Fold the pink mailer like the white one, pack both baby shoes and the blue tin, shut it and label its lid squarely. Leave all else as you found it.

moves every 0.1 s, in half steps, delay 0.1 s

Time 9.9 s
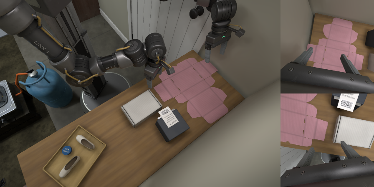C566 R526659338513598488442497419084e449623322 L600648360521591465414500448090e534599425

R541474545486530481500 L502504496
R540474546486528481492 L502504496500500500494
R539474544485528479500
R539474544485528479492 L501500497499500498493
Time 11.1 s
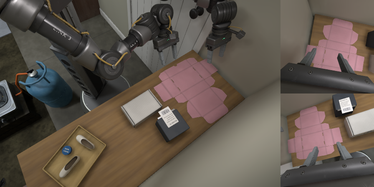C566 R542648355528586458414503449060e474608321 L601649359521591465414500448070e535599425

R501500502
R501500502
R499500503
hold
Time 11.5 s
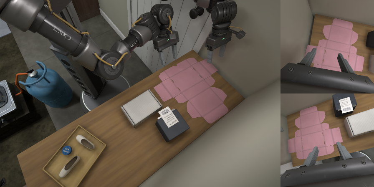C566 R542649356528586458414503448060e474608322 L601649359521591465414500448070e535599425

hold
hold
R500502500
R500508500e498508501 L500506500e502506499
R500520500e500522500 L500520500e502518499
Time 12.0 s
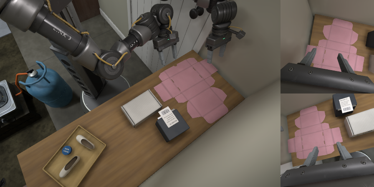C566 R542649356528586458414503448060e474609322 L601649359521591465414500448070e535599425

R500536500e500538500 L500536500e502534499
R500550500e500546500 L500550500e500544500
R500558500e498548501 L500558500e500548500
R500552500e498548501 L500554500e500546500
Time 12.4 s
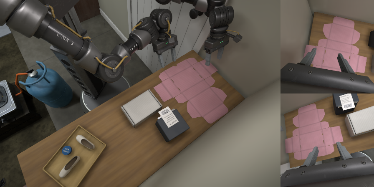C566 R542657356528586458414503448060e474617322 L601657359521591465414500448070e535607425

R500548500e498546501 L500548500e500546500
R500544500e500544500 L500542500e499544498
R500544500e500544500 L498544501e499544498
R500540500e500544500 L500542500e502542499
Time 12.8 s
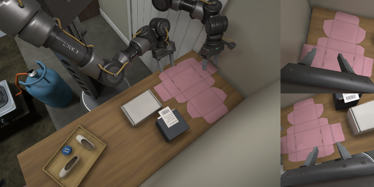C566 R542667356528586458414503448060e474626322 L601666359521591465414500448070e535616425

R500540500e500544500 L500542500e502542499
R500542500e502544499 L500542500e501542497
R500544500e502544499 L499542498e501544497
R500536500e502544499 L499536498e501544497
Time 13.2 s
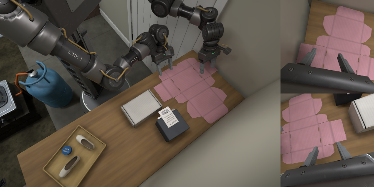C566 R542675356528586458414503448060e474634322 L601675359521591465414500448070e535624425

R500524500e503536498 L500524500e501536495
hold
hold
hold
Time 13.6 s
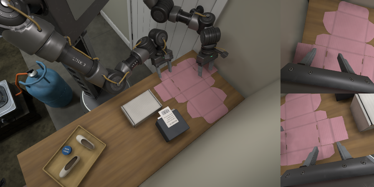C566 R542679356528586458414503448060e475639322 L601679359521591465414500448070e535629425

hold
hold
R501530502 L498534501
R504556502502502499500 L498564501501502502500
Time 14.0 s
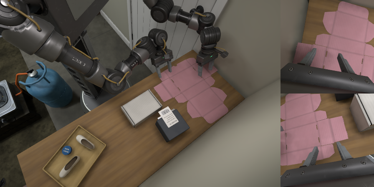C566 R542679356528586458414503448060e474639322 L601679359521591465414500448070e535629425

R504558502 L497566502
R507538503 L501542502500500500500
R504526502 L500528500
R502522503 L498524501
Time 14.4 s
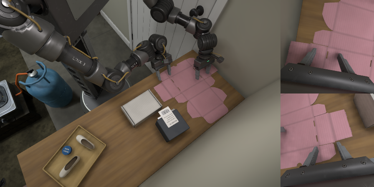C566 R543689356528587459414504449060e473640325 L601690359520591465414500449070e535630426

R501516502 L498522501
hold
hold
R512506504
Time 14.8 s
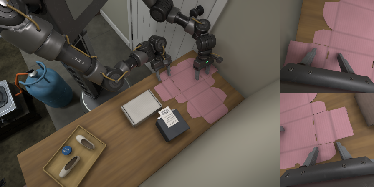C566 R543690357528586458414504449060e473640325 L601690359521591464414500449070e535629426

R517504509
R517502509
R512500504
R507496500
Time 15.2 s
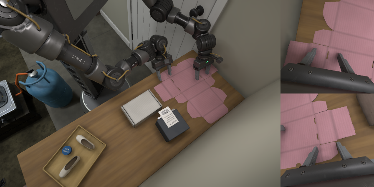C566 R545690358528586458414503449061e474640327 L601690359521591464414500449070e535630426

R507488500
R508482502
R511476503
R515474505
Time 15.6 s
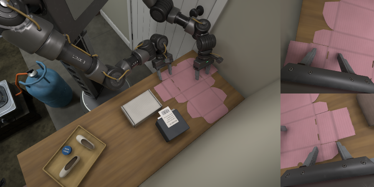C566 R545688358528586458414504449061e474639327 L601690359521591464414500449070e535629426

R514476503
R501494497502500496500
R489516490505500492500
R486532488506500491500
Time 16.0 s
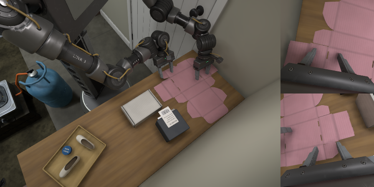C566 R545685358529586459414505449060e474640325 L601690359521591464414500449070e535630426

R496530493506500491500
R507520500
R513508506
R516492507504500495500
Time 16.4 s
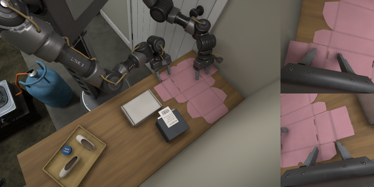C566 R544690357533586462414511450060e472641324 L601690359521591464414500449070e535629426

R511480503505500490500
R512468504510498485500
R519462507510498485500
R530464515507500489500
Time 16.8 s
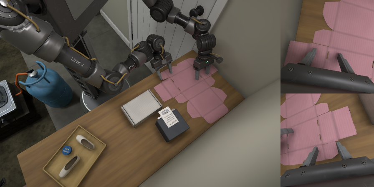C566 R545685358539585466416519450061e472641320 L601690359521591464414500449070e535629426

R543468521503500493489
R549484527
R548498525
R533506515
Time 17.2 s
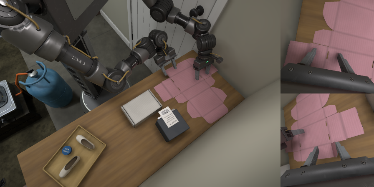C566 R553680363543584467416523450050e477637326 L601690359521591464414500449070e535630426

R515504505
R507502500500500500490
R514512503
R525528511e508494521
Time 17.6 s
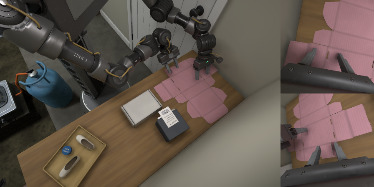C566 R556680364543584467416523450040e478637329 L601690359521591464414500449070e535629426

R527544514e509492527
R523546512501500502500e508492525
R499522479496500509500
R474490441491500517514
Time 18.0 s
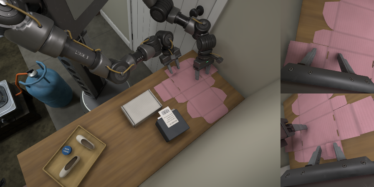C566 R560687366542584467416522450040e479635333 L601690359521591464414500449070e535629426

R477478404489500521500
R500486388490500518520
R520500383492500514500
R526508384495500510500
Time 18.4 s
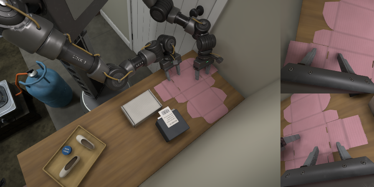C566 R557684348532586461414509449060e477637323 L601690359521591464414500449070e535629426

R527512383497500507500
R528514385
R525526417498500501500
R518538456
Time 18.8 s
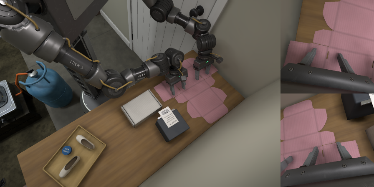C566 R562686326529587459414504449060e477636315 L601690359521591464414500449070e535629426

R512534488
hold
hold
hold
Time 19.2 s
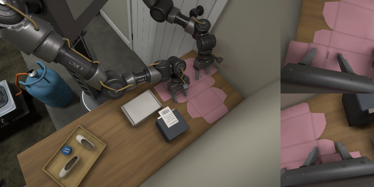C566 R563690323528586459414504449060e477635315 L601690359521591464414500449070e535629426

R510504505
R517504509
R517502509
R512500504
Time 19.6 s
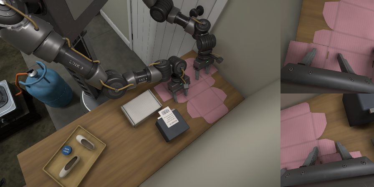C566 R565690324528586458414503449060e479634317 L601690359521591464414500449070e535629426

R505496501
R507490503
R508484502
R509478504
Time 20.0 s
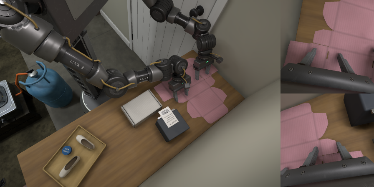C566 R565689324528587458414503449060e479634316 L601690359521591464414500449070e535629426

R513474506
R513478506
R500496500502500496500
R488518491505500492500
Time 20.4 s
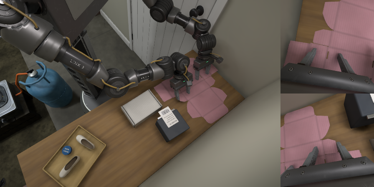C566 R566684325528587459414504449060e479634316 L601690359521591464414500449070e535629426

R484532489506500491500
R494532494506500491500
R507522500
R515510505
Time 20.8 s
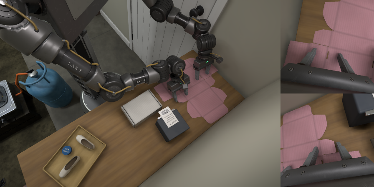C566 R564689323533586462414511449060e475637313 L601690359521591464414500449070e535629426

R516492507502500496500
R510482505505500490500
R512468504510500485500
R517462509511500484500
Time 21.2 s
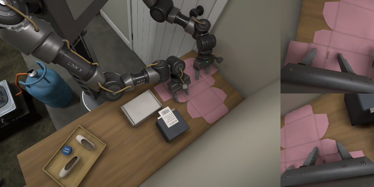C566 R565687324537586464415515450060e474637312 L601690359521591464414500449070e535629426

R531462516507500489500
R541470522502498496490
R549484527
R549504527500500500481
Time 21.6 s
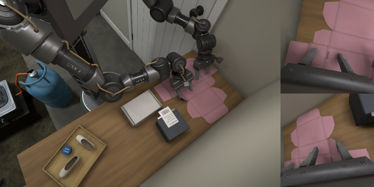C566 R571680327542585467416523450052e478635315 L601690359521591464414500449070e535629426

R544520522
R537534519e532474530
R530544515
R518544510501500502500
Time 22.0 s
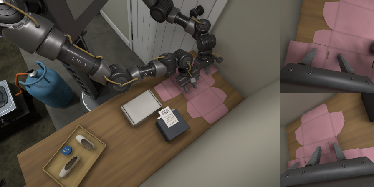C566 R578684332542584467416523450040e485630322 L601690359521591464414500449070e535630426

R476516503495500510500
R432484499490500518509
R403478505487500522500
R398488513491500520514
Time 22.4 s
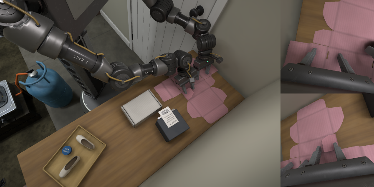C566 R571684333536586463415514450045e480633320 L601690359521591464414500449070e535629426

R396504507492500514500
R394512491496500509505
R392518476
R400520474498500504500
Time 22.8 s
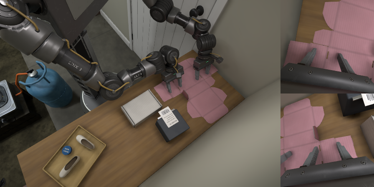C566 R550685334530587460414506449059e468642311 L601690359521591464414500449070e535630426

R434530484
R474538495499502503500
R497530499
hold
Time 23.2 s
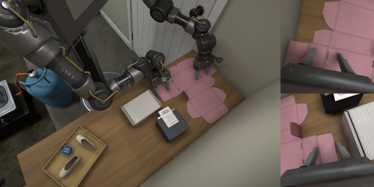C566 R539690331529587459414504449059e462644307 L601690359521591464414500449070e535630426

R502506499
hold
hold
R509504504
R515504505
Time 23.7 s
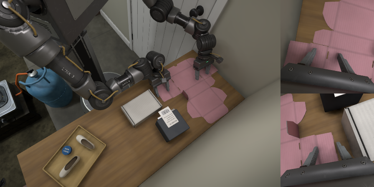C566 R539690331528587458414504449059e462644307 L601690359521591464414500449070e535629426

R516502507502498499500
R511500503
R507494500
R507488500
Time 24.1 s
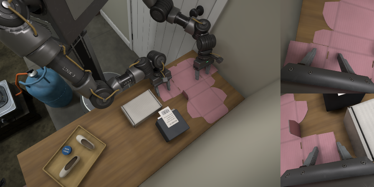C566 R540690332528587459414504449060e463644308 L601690359521591464414500449070e535630426

R510480501500500500500
R511474503
R518466506
R518468506
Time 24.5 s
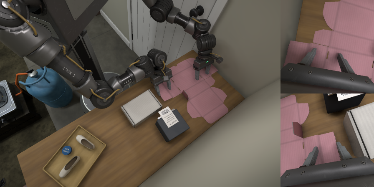C566 R541686332528587459414503449060e465643309 L601690359521591464414500449070e535629426

R503494498502500496500
R486524488505500492500
R481540484506500491500
R492536491506500491500
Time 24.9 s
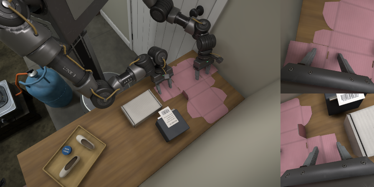C566 R540686332530587460414507449059e461644306 L601690359521591464414500449070e535630426

R505524501
R514510508501500497500
R516490507503498493500
R511478503505500490500
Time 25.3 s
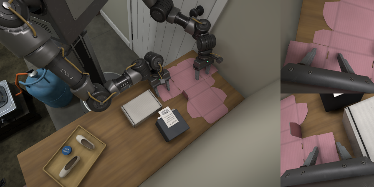C566 R540689332534586462414511449060e461644305 L601690359521591464414500449070e535630426

R514464503510500485500
R518458506510500485500
R530458515
R542468524502500496491
